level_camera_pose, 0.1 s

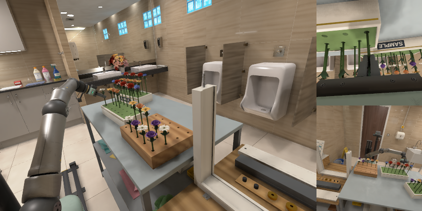R -436 298 1083, 62 61 50, -63 0 78, 5. Base. Camera 566, -4 35 93, 99 10 0
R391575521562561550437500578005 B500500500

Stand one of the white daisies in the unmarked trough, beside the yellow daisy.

R391580520562561550437500578000
